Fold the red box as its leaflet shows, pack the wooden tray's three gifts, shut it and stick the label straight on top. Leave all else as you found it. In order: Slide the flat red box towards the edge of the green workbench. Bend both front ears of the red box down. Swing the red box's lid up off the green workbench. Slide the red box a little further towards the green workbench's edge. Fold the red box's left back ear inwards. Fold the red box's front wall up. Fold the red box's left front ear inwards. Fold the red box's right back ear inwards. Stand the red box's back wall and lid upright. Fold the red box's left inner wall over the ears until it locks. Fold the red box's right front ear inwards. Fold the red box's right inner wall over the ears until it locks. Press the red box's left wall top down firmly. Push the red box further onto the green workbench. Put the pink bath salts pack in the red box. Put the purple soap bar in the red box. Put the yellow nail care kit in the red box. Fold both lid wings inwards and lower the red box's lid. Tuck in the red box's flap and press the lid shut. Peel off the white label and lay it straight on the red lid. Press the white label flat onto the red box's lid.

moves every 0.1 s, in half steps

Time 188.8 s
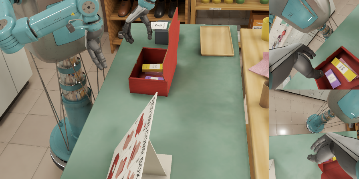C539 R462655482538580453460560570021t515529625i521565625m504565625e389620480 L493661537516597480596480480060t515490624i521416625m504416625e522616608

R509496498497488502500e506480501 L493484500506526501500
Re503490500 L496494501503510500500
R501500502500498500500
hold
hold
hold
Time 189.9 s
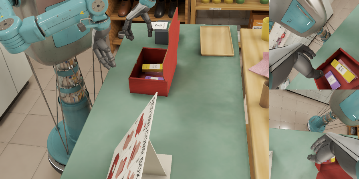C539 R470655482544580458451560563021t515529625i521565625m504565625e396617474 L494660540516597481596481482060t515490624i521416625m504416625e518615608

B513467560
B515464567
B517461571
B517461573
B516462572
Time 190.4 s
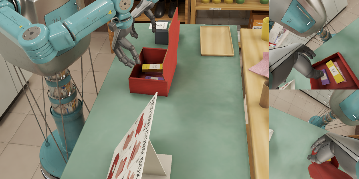C539 R490655484553580471436560548021t515529625i521565625m504565625e420617458 L499660546520597486598481508060t515490624i521416625m504416625e504615619

B515463568
B514466561
B512472552
B509478542
B506484530
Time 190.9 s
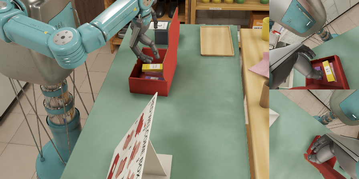C539 R505655489558580483428560534021t515529625i521565625m504565625e444617449 L501660552522597491594481528060t515490624i521416625m504416625e490615625

B503491516
hold
hold
hold
hold
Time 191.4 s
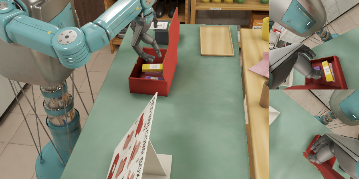C539 R506655490558580484427560533021t515529625i521565625m504565625e447617449 L501660553523597491594481529060t515490624i521416625m504416625e488615625

hold
hold
hold
R501498502504504502500 L511496504t500497500i500502500m500502500
R506496501510512507500 L529492508t500492500i500508500m500508500
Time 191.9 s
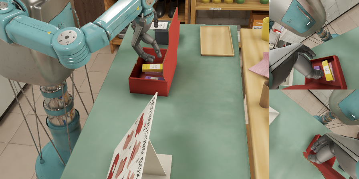C539 R506654490557581484427558536021t515529625i521565625m504565625e447617449 L502659554523597491594481529057t515489624i521417625m504417625e488615625

R512492503524526515500 L564480519499500498500t500488500i500512500m500512500
R519488506535540523500 L595470529t500489500i500512500m500512500
R523484508540548530500 L611466534499500498500t500490500i500512500m500512500
R525482506537546529500 L608468534t500492500i500505500m500505500
R518486504527532522500 L578476524500500497500t500498500i500505500m500504500
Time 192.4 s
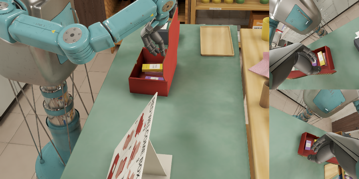C539 R511651492532594495438525574021t515529625i521565625m504565625e450617454 L527652561523597490594481529026t516474624i521433625m504433625e489610617

R511492502515518514500 L544488512t500497500
L519496506499500496500
Lt501488497i500507498m500504499
Lt500499500i500501500m500501500
Li500498500
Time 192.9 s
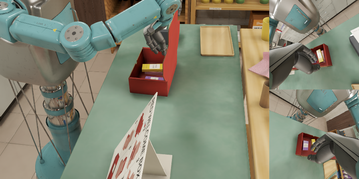C539 R511651492528596497441520578021t515529625i521565625m504565625e451617456 L531651562525596489593479529016t516468623i521438625m504436625e490609614

hold
Lm500499500
hold
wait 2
R509532498 L509532496e500504493
R518562497 L518562494e501518482
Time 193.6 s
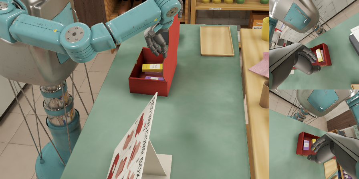C539 R512655492528596497441520578021t515529625i521565625m504565625e451618456 L532655562525596490593479529021t515471624i521435625m504435625e490609614

R519568496499498498500 L520566493499500498500
R516550498 L514550492
R507520502501506502500 L504522495500494500500
R500498503505516506500 L498498494499482506500
R498490504511534512500 L495490496496464515500
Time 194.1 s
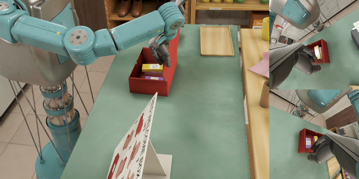C539 R515662492526597497446517583021t515529625i521565625m504565625e452622459 L534663560523597491591482538021t515471624i521435625m504435625e490614610

R499494506515548514500 L495492496493452520500
R498496507514548509500 L493496498492450516500
R494496509512544503500e474518459 L490496497490454507500
R492496509509540496500 L489496498488458501500t500499500
R490496510508538491500 L488496497488460497500
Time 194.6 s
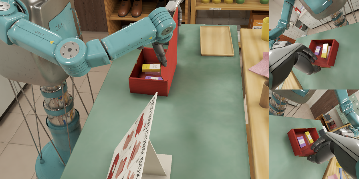C539 R513662494522598498484505599023t515527625i521565625m504565625e447626451 L531662560518598491568494573023t515473625i521435625m504434625e488617622

R492496509509538488500 L486498495488460494500
R492496509510538490500t501503499 L486496495486460495500t501497500e479504566
R493496510508538491500t501504499 L488496494488458497500m499502500
R496496511508538491500 L490496493488458497500t502495499
R496498511510538490500t502505499 L490498493485460496500
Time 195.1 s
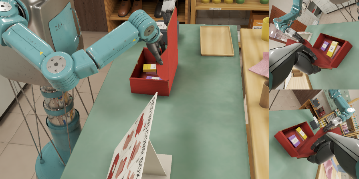C539 R512661497529596497519498598024t514526625i521565625m504566625e438632441 L528661558526596489536501593024t514473625i521435625m504435626e483619638

R496498511510536487500t502506499 L490498493484460495500t502494499m500502499
R497496510509536486500m499498500 L491498492484460492500
R497496510511536484500t502506499 L491498492484462492500t502494499
R498496511512536483500t502506499 L491496492482462493500
R497496510514536482500t502506499m500498499 L492496493481462492500t503495499
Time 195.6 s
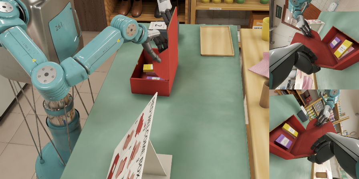C539 R512660499541591494548484586022t514528624i521565625m503565626e430637436 L527660556536592486502514599021t514471624i521435625m504436625e477620648

R497496510516536478500t502506499 L492496493475460486500
R496496508518538474500 L491494494468460484500
R496496508518532477500 L490494493469466486500e474546522
R497496510514524482500t503505499 L494494492477474490500e482550509
R500500510506510491500m501499499 L498498491491488494500
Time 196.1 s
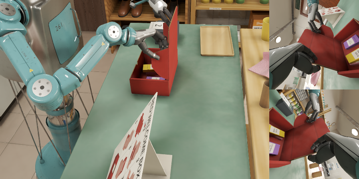C539 R511658501555583494564462567020t515529624i521565625m504564625e423647436 L525658554551583479477537590020t515471624i521435625m504436625e471628654

R503500510494496499500 L502500489503502498500m500499500
R506502511485482506500t502505499 L503500488514516499500
R507502510478472511500m500501501 L503500488523528500500
R508502511469460519500 L503500488536540501500
R511500512462450523500 L502500486546550501500
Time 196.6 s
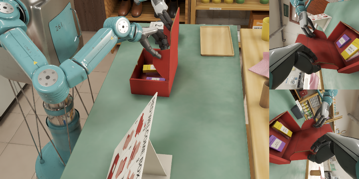C539 R513659504549586490548483586020t516530624i521565625m504565625e429640437 L525659551548586485500517598021t516471624i521435625m504435625e476622650

R509498508472460519500t500504499 L502498489534540502500
L500496493514520502500
Lt500496499
R498498501
Rt499504499 Lt499496499
